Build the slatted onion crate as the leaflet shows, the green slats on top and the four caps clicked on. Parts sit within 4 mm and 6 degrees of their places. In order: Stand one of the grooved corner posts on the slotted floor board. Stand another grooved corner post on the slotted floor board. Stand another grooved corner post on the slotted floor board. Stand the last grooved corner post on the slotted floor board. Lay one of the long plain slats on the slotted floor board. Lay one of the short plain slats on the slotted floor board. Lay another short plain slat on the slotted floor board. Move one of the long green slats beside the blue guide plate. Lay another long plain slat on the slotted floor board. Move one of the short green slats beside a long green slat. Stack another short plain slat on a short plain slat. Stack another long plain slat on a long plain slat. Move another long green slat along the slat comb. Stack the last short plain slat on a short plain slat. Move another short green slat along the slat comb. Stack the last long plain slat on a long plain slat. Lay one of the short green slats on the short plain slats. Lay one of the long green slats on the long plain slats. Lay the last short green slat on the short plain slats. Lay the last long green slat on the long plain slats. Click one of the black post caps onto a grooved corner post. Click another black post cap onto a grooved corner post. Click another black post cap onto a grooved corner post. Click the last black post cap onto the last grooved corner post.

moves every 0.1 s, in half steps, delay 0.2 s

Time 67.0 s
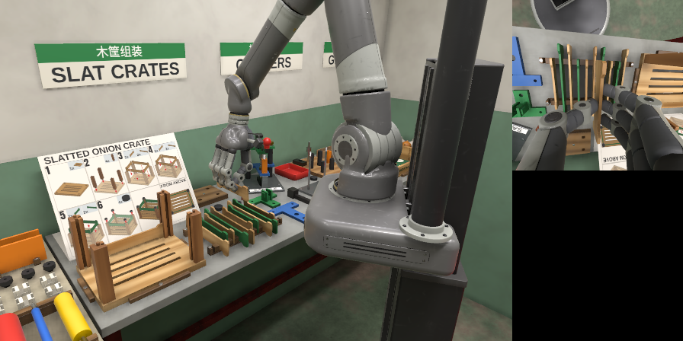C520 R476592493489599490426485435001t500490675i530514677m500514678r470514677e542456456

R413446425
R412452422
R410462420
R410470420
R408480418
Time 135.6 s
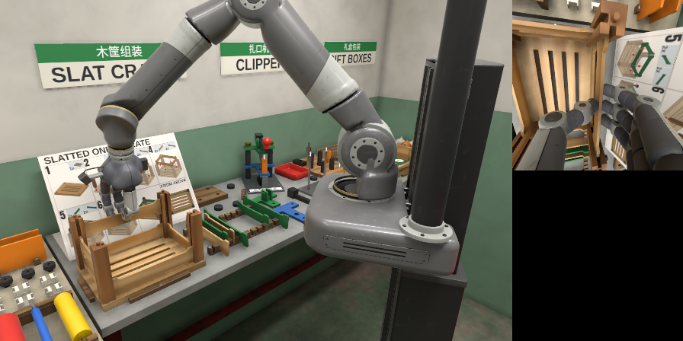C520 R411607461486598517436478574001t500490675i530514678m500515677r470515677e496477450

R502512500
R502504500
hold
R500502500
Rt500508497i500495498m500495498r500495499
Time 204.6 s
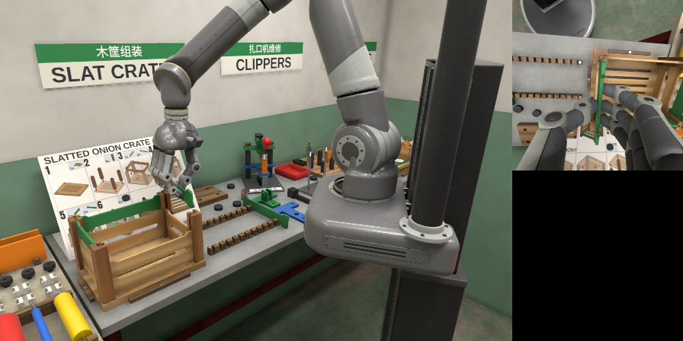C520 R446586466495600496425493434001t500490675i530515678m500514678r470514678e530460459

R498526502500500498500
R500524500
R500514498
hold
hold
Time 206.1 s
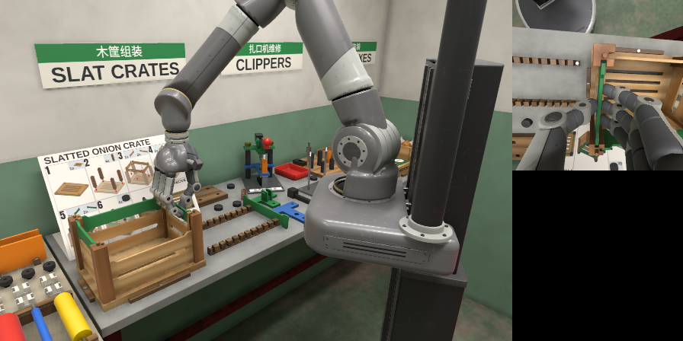C520 R446600466496600496425494434001t500489675i530514677m500514677r470514677e522465465

R500500500t500503499i500498499m500498499r500498499
R500498500t500499500i500501500m500501500r500501500
Rt500498500i500502500m500502500r500502500
Rt500497500i500503500m500503500r500503500
Rt500496500i500504500m500504500r500504500
Rt500491500i500505500m500505500r500505500
Ri500502500m500502500r500503500
R500498500m500501500
R502486502
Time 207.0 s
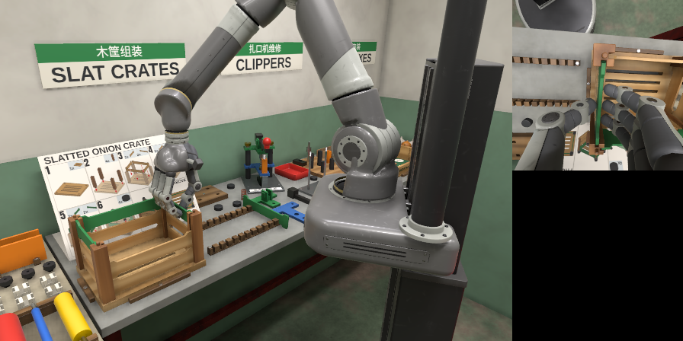C520 R446600466496600496425494434013t500483675i530520678m500520678r470519678e522465465

R504470503t500501500i500499500m500498500r500498500
R518454515t500501500i500501500m500500501r500500501
R539446535t500505499i500498500m500498500r500498500
R563458557t500499500i500500501m500501500r500501500
R581480572t500504499i500497500m500497499r500497499
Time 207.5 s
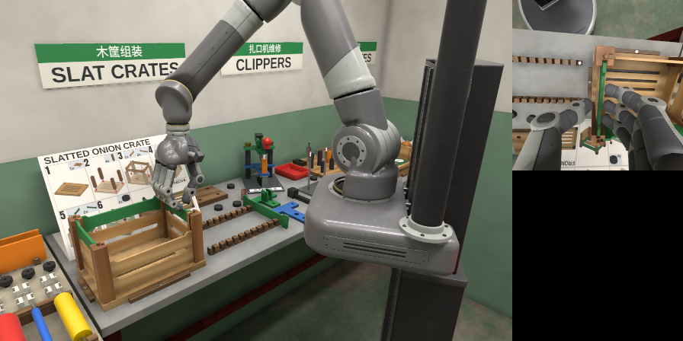C520 R449592469496600496425494434016t500480675i530520678m500519678r470519678e530460461

R586508577498500500500t500500501i500499500m500498500r500499500
R585530577t500502500m500498500
R583544577500502500500t500507498i500496499m500496499r500496499
R581550572t500501500i500499500m500499500r500499500
R581552572t500498501i500499500e515510543
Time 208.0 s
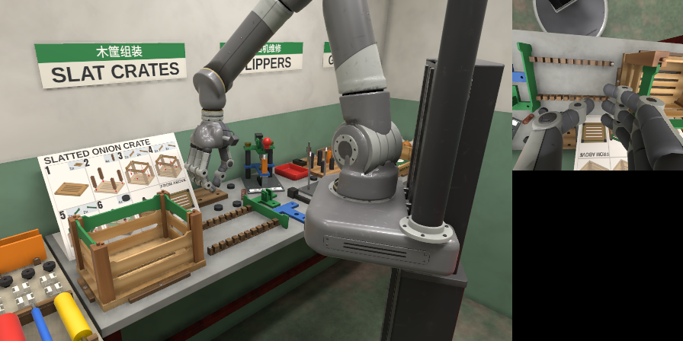C520 R471592489495600495425493434012t500482675i530518678m500517678r470518678e541458461

R583552573
R583554573
R579552572
R574550565
R565546558
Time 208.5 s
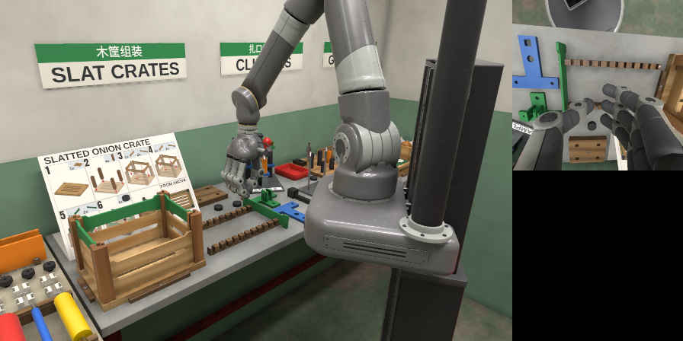C520 R494607509495600495425493434011t500482676i530517678m500516678r470516678e545462475

R544542540
R519536519
R505522505502500500500
hold
hold
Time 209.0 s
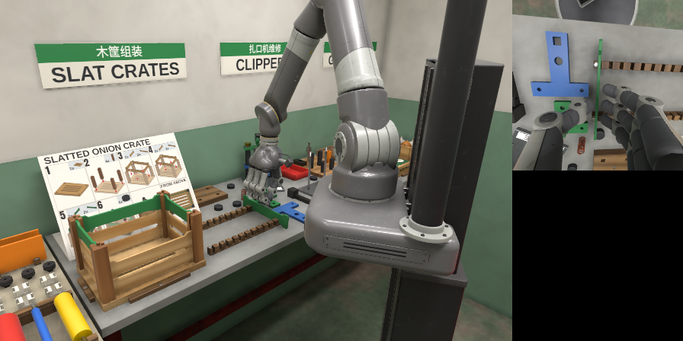C520 R506619520495600495425493434011t500482676i530517678m500516678r470517678e547467486

hold
R498512502
R498522502
R498526500
R500524500
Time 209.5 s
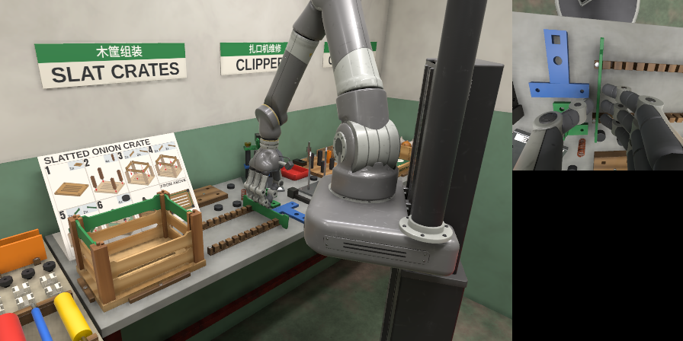C520 R506621520494600495425493434011t500482676i530517678m500516678r470517678e546468488

R500522500
R500520500
R500512500
hold
hold
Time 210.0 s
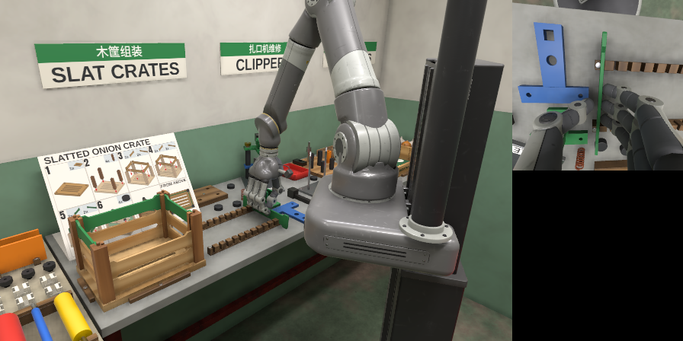C520 R506627521494600495425493434011t500482676i530517678m500516678r470517678e544471492

Rt500504500i500497500m500501500r500497500
Rt500505500i500496500r500496500
Ri500499500r500496500
Rt500505500i500501500r500501500
Rt500505500
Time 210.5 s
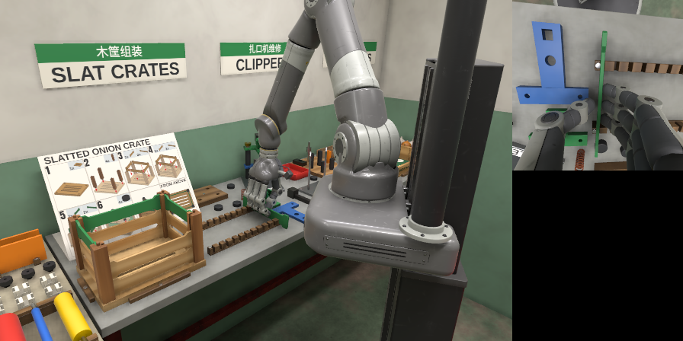C520 R506627520494600495425493434009t500485676i530515678m500517678r470515678e544471492

Rt500505500
Rt500501499i500498499m500499499r500497499
Rt500505497i500495498m500496499r500494498
Rt500509494i500492497m500494498r500491497
Rt500512494m500493498
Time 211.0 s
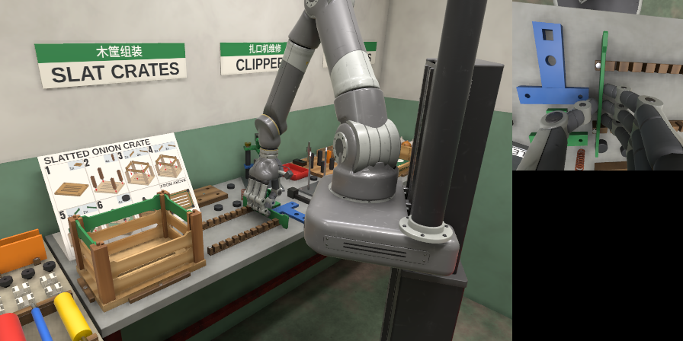C520 R506627521494600496425493434004t500489675i530516678m500517677r470516678e544471492

Ri500493498r500492498
Rt500510495i500493498
hold
Rr500492497
hold
R502498500
R500486500
R498472498
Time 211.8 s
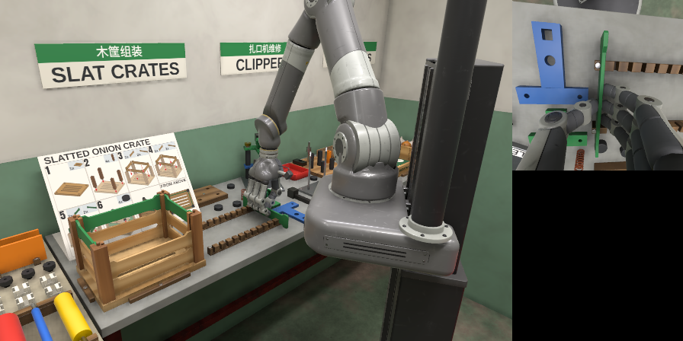C520 R506627520494600495425493434001t500490674i530515678m500515677r470514678e544471492

R497466495
R493466493500502500500
R485466483498510500500
R477460470500518500500
R462450447500528498500
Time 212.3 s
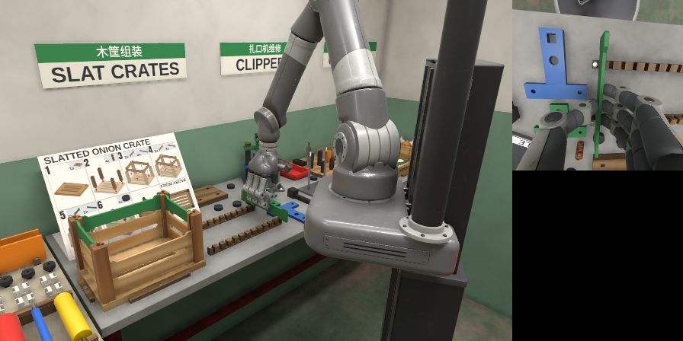C520 R505620519494600496424493435001t500490674i530515678m500515677r470514678e546466484

R447444430500536500500
R440440423500540500500
R440438419498542500500
R438436419498544500500
R438438419498544500500
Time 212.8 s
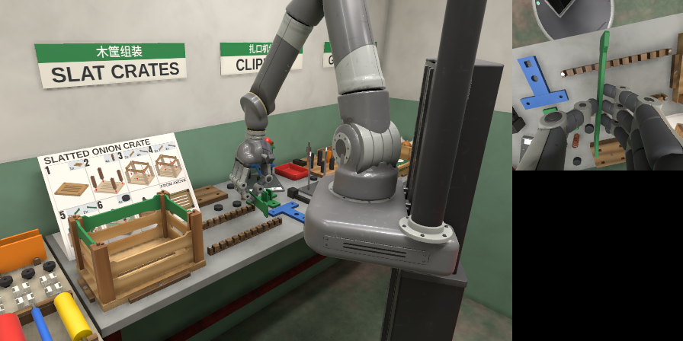C520 R492605502494600498408494462001t500490674i530515678m500515677r470514678e544457462

R438438421498542502500
R438438421498544502500
R437444416498544500500
R433452414498544500500
R430464411498544502500
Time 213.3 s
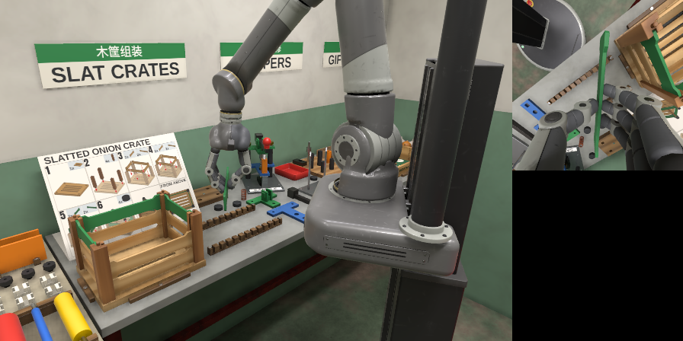C520 R475587479493600501400493504001t500490674i530515678m500515677r470514678e547454445

R430476409500546502500t500509496m500494498
R428488407500546500500
R427496405498544500500
R427502405498544502500
R430506409500542502500
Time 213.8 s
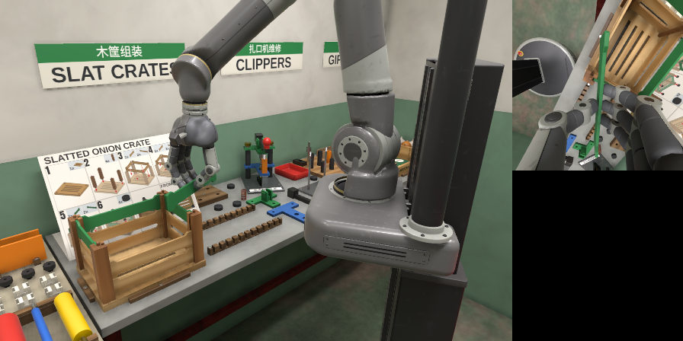C520 R455580454494600504411493546001t500490674i530515678m500515677r470514678e539455446

R437512416500538502500e431522513
R449518431498532502500
R466522458498522502500
R487524482500510502500
R497516495
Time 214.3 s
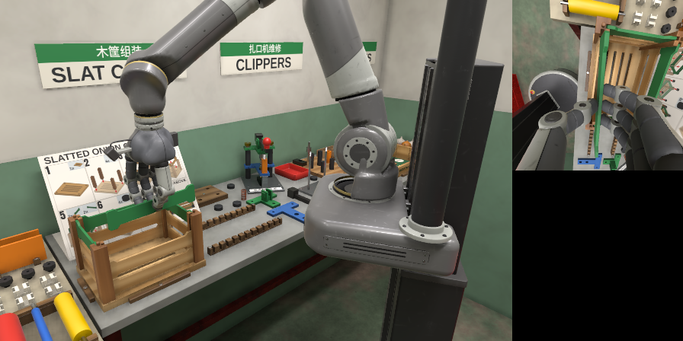C520 R438583431496600505432493573001t500490674i530515678m500515677r470514678e521461448

hold
hold
hold
R502508498502500502500
R502518498504498503500
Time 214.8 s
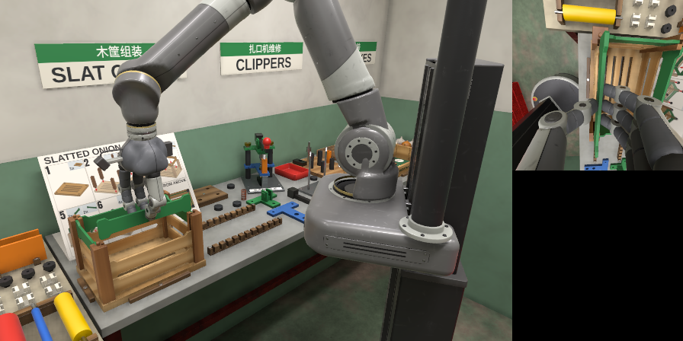C520 R437586430495600506434493575001t500490674i530515678m500515677r470514678e520462448

R502524498504498501500
R502524500
R500516500
R500504500
hold
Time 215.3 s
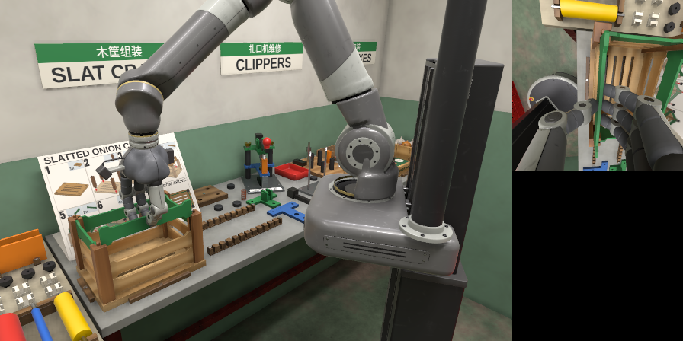C520 R438591430495600508434491574001t500490674i530515678m500515677r470514678e517463448

hold
R500510500
R500522500
R500532500
R500536500
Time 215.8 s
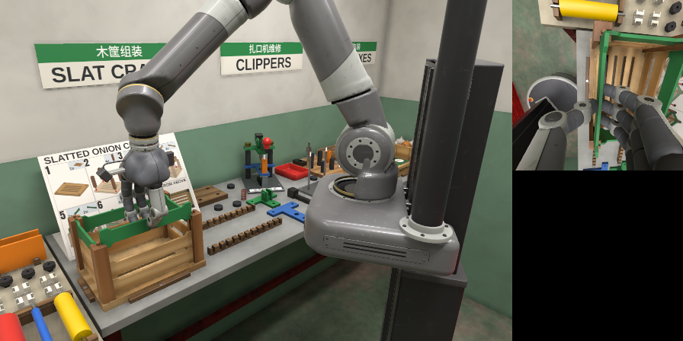C520 R438593430494600508434491574001t500490674i530515678m500515677r470514678e516464448

R502530500
R502520500
R500510500
Rt500508497r500492497
R500502500
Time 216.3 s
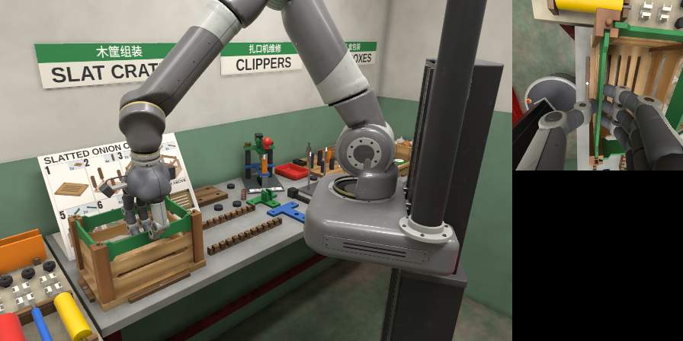C520 R438600430494600508434491574001t500490674i530515678m500515677r470514678e512466448

hold
Rt500506498i500495498m500495498r500494498
R500500500t500502499i500498499m500498499r500498499
Rt500499500i500501500m500501500r500501500
R500500500t500498500i500502500m500502500r500502500
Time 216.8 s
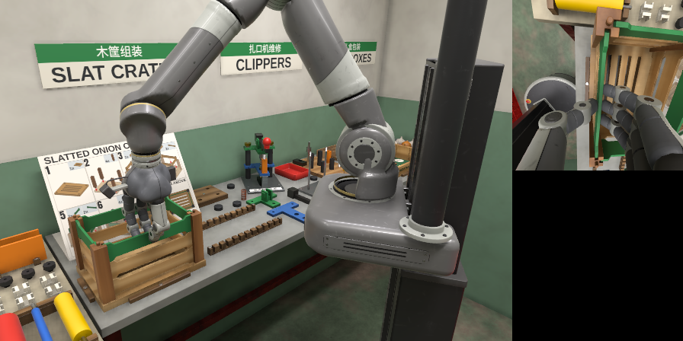C520 R438600430494600508434490574001t500490675i530515678m500514677r470514678e512466448

R500498500t500497500i500504500m500504500r500503500
Rt500496500i500504500m500505500r500504500
Rt500491500i500505500m500505500r500505500
Ri500501500m500502500r500503500
hold
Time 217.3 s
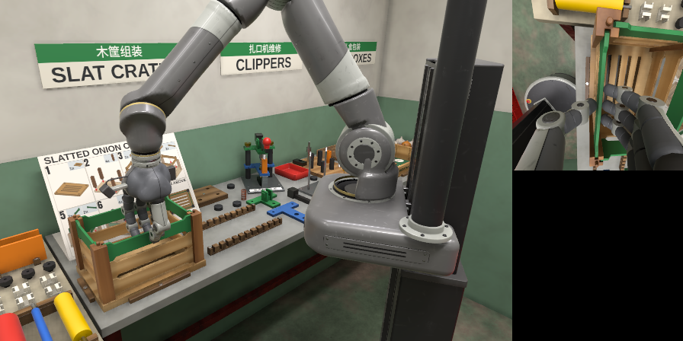C520 R438600430494600508434491574012t500485675i530520678m500520677r470519678e512466448

R500498500t500497501m500499501
R500486500t500498501
R500474500i500501500
R500468500
R500470502
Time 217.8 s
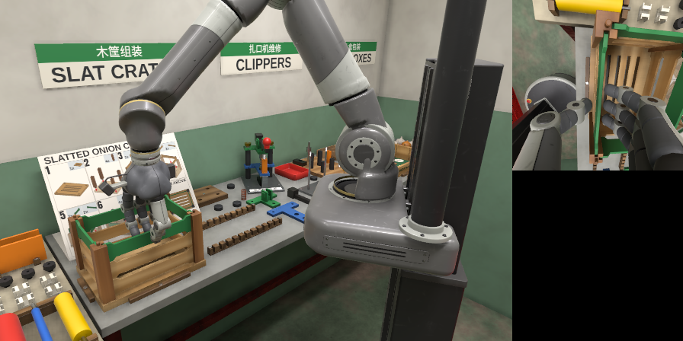C520 R438597430494600508434490574018t500478676i530520678m500520678r470520678e514465448

R500482502
hold
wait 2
Rt500496501i500505502m500504501r500506502
Rt500479506i500526506m500521505r500522505
Rt500459507i500558503m500546506r500570499
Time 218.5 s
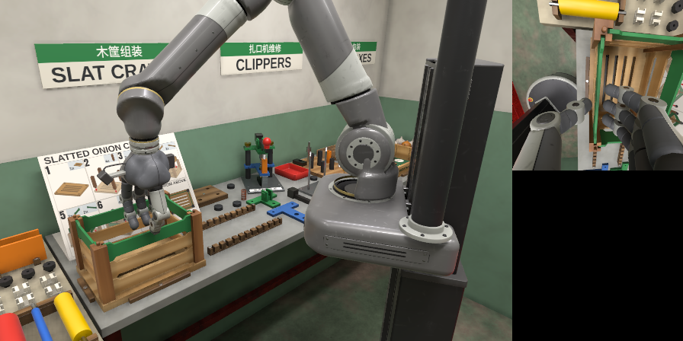C520 R438593430494600508434490574018t500478676i530521678m500520678r470520678e516463448

Rt500443501i500586485m500556500r500582488
Rt500448495m500551494r500570480
Ri500540483
Rt500481495i500516490r500517489
Rt500490497i500514489r500512491
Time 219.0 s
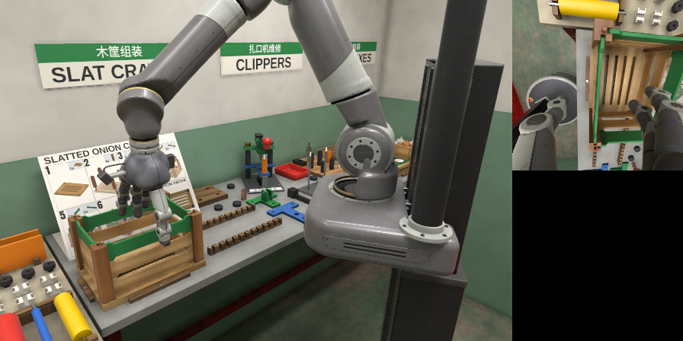C520 R438593430494600508434490574138t500421680i530607670m500582681r470607670e516463448

Rt500495498r500509493
Rt500506499m500491500r500507494
R500498500t500511499m500488500
Rt500511500m500488500
Rt500509499m500489499
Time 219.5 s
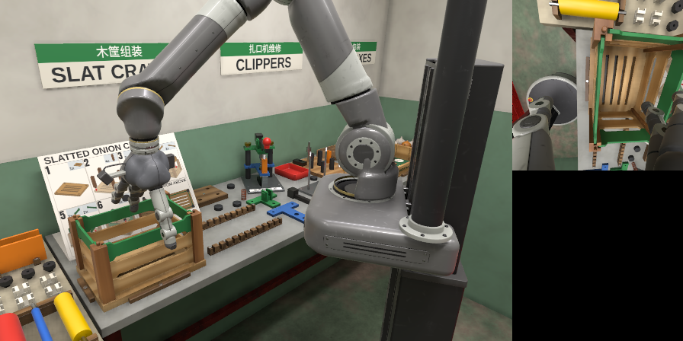C520 R438593430494600508434491574149t500412677i530624658m500585678r470623658e516463448

Rt500508500m500489500
Rt500507500m500488500
Rt500506500m500488500
Rt500507500m500488500
Rt500507499m500488500
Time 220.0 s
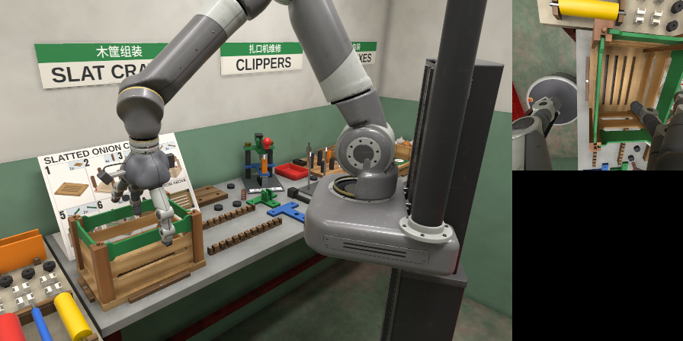C520 R438593430494600508434490574118t500426676i530624657m500567678r470624657e517463448

Rt500508499m500488500
Rt500509499m500488498
Rt500509500m500488493
Rt500510500m500488487
Rt500510500m500487484
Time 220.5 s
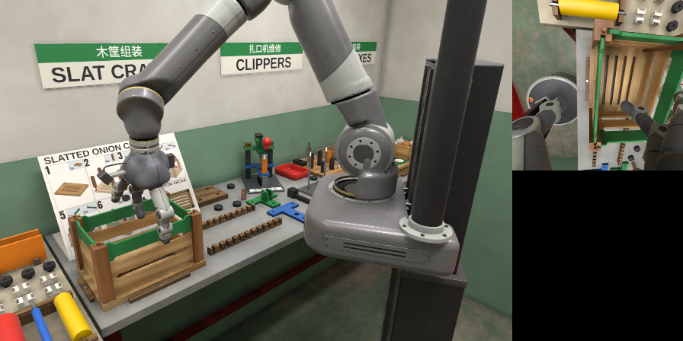C520 R438593430494600508434490574088t500436676i530624657m500548677r470624657e517463448

Rt500510500m500489489
Rt500510498m500496494
Rt500512491m500497499
Rt500512487
Rt500512484m500499500
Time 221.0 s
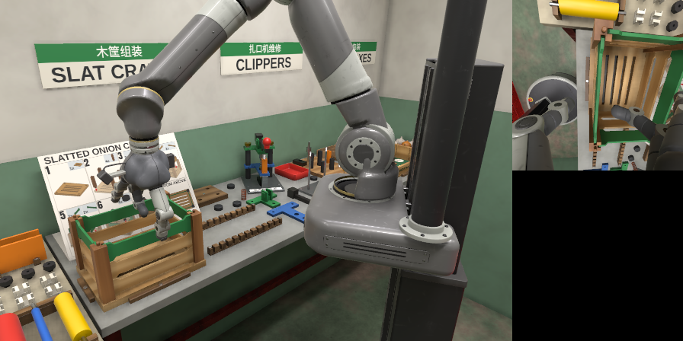C520 R438593430494600508434490574058t500450675i530624657m500532660r470624657e517463448

Rt500509492m500498499
Rt500501502i500497503m500494498r500499502
Rt500498502i500501500m500501500r500501500
Rt500500497m500502500
Rt500503495m500503501
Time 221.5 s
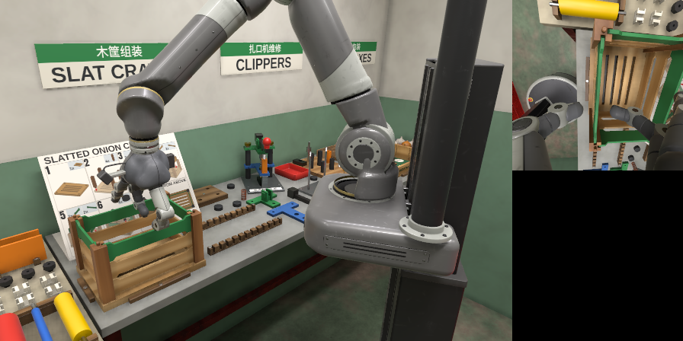C520 R438593430494600508434490574040t500464662i530624658m500528659r470625657e517463448

R503496509500502500500t500504497
R509492522500504500500t500501500i500500499m500496499r500499501
R516488537500506500500t500502500i500501499m500500501
R520484550498506500500i500503497m500501500
R521482556498508500500
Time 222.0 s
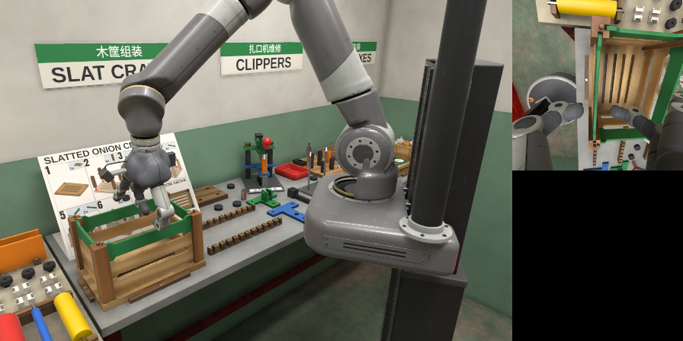C520 R439591433494600508435490576039t500466658i530622659m500529659r470625657e520462448

R523486559500508498500i500504496m500501500
R521490556500508498500
R521494556498508498500
R520496552498508498500
R517498543500506500500i500504496
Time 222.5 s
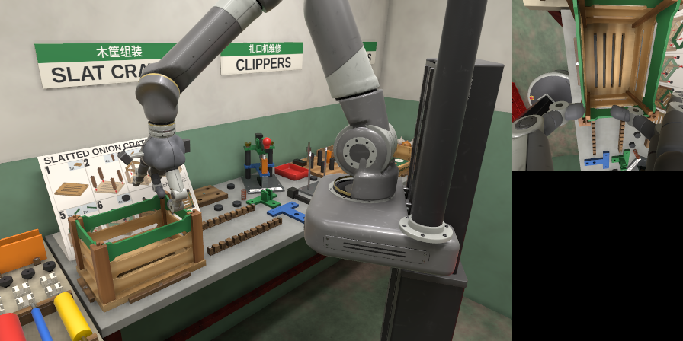C520 R445588449496600507441492580040t500467658i530622659m500531660r470625657e527459450

R515502541500506500500
R520506550500506498500
R523510557498508498500e509500520
R523514559498508500500
R523518559500508500500
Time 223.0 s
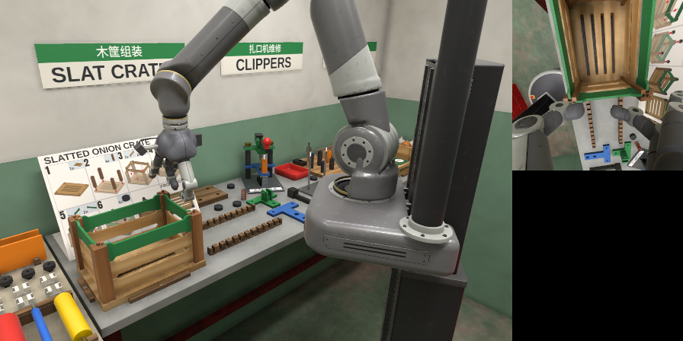C520 R450588462497600506446493584040t500467658i530622659m500531660r470625657e530459453

R521520554500508500500
R521522554498508500500
R521524554498508500500
R521526554500508498500
R521524554500508498500
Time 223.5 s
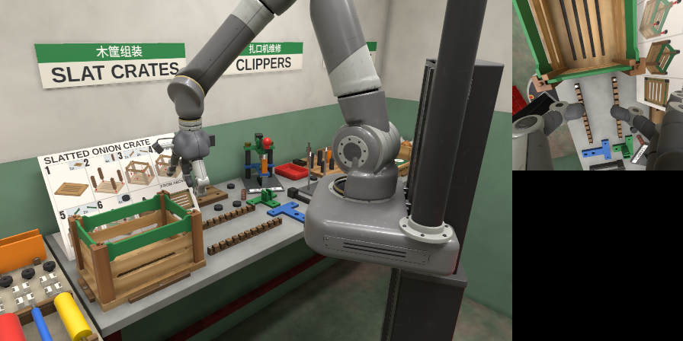C520 R456594478498600505453495588040t500467658i530622659m500531660r470625657e530460459

R521524554500508500500
R521524556500508500500
R521524554500508500500
R521524554500508500500
R521524554498508500500
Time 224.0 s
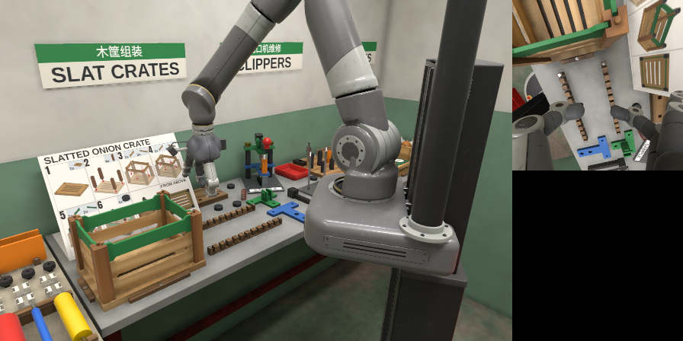C520 R462601494499600504460496592040t500467658i530622659m500531660r470625657e528463466

R521524554498508500500
R519524554500508500500e500516536
R521524554500508500500
R521524554500508500500
R521524554500508500500
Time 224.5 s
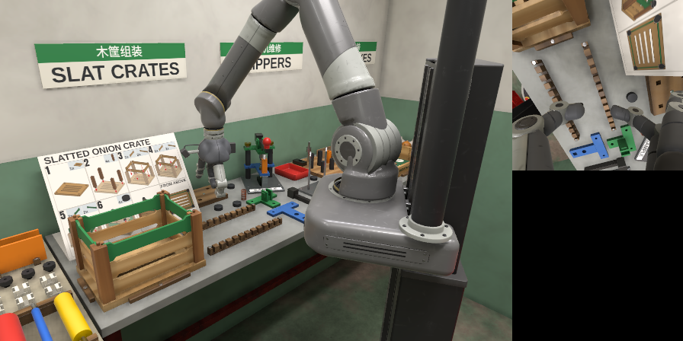C520 R468608509500600502467498594040t500467658i530622659m500531660r470624657e528467476

R521526554500508500500
R521524554500508500500
R521524554498508500500
R521524554498510500500
R521524554500508500500
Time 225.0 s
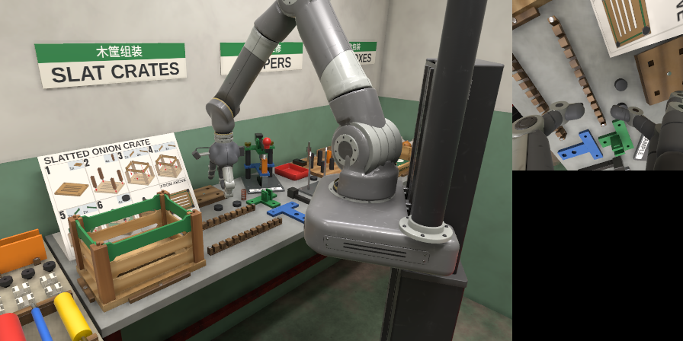C520 R474615524500600501475499597040t500467658i530622659m500531660r470624657e527472486

R521524554500508500500
R522528552500508500500
R520532550500506500500
R514534537500506500500
R509536522
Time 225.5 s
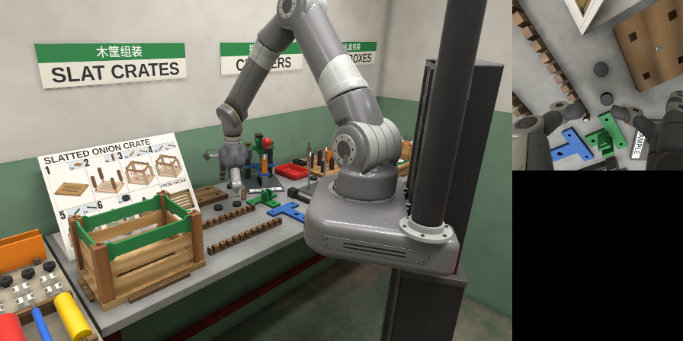C520 R480622539500600500482500598040t500467658i530622659m500531660r470624657e527479496

R503530509
hold
hold
R500498498
hold
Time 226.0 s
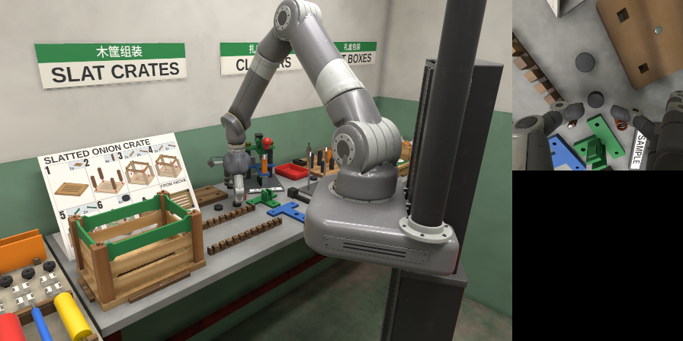C520 R481629543500600500484500599040t500467658i530622659m500531660r470624657e525483499

R498508500
R496520499
R496528501e495518515
R498530502
R500524500
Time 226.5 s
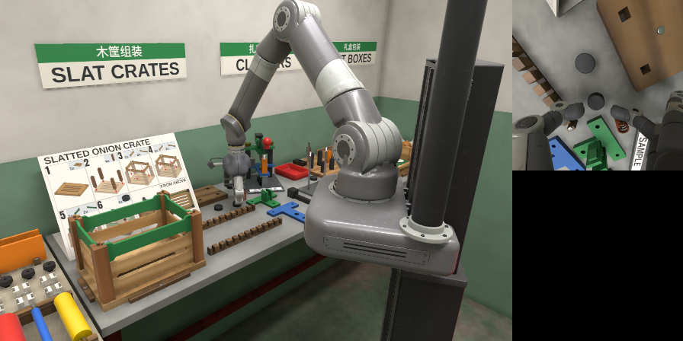C520 R481632543500600500484500599040t500467658i530622659m500531660r470624657e524486501

hold
R500502498
Rt500504500i500503497m500496500
Rt500505500m500495500
Rm500495500
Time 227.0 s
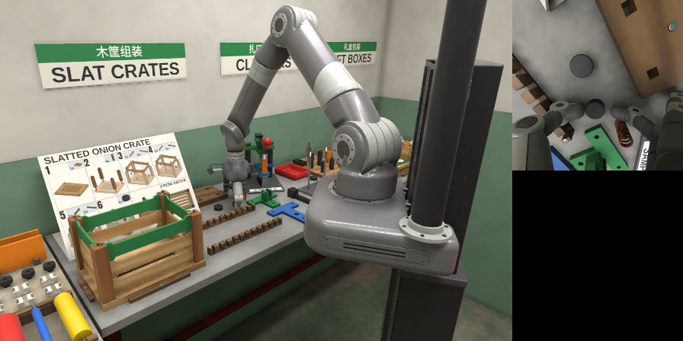C520 R481636543500600500485500599039t500468658i530622659m500530660r470624657e523488503

Rt500504500m500495500
Rm500495500
Rt500498500m500499500
Rt500500499i500502498m500497499r500499501
Rt500501498i500498502m500496498r500494505
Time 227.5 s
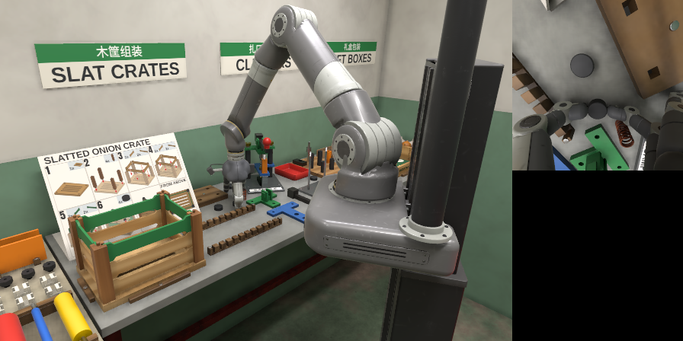C520 R481636543500600500484500599028t500473659i530621660m500524660r470624657e524488502

Ri500495504r500491507
Rt500504498i500494505m500495498r500492507
Rt500503499i500493505r500492506
Rr500492506
Ri500494504
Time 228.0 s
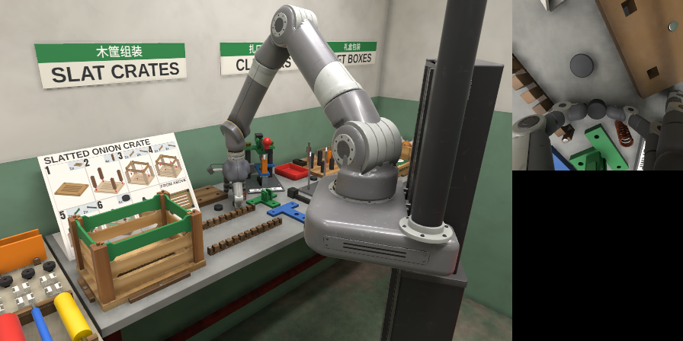C520 R481636543500600500484500599028t500472657i530618663m500523660r470617663e523487502

Rt500503499i500493505r500493505
R500502498498500500500i500492505r500493505
R500498498
R501494496
R501486496i500492505r500497502
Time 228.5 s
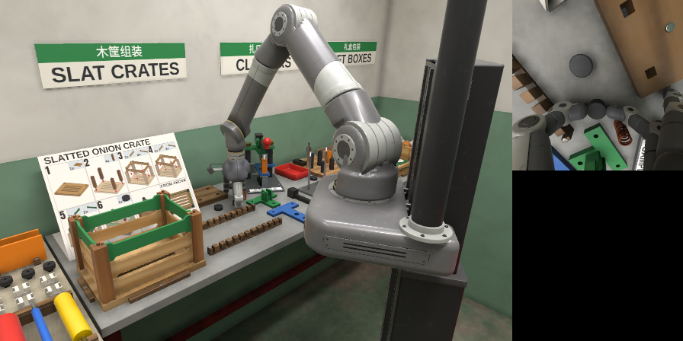C520 R481635544500600502484498599027t500472657i530612667m500523660r470612667e523487502

R502468498
R498450498i500494503r500499500
R491448482
R480456460500504500500i500497501r500498501
R464458433500506500500r500495502
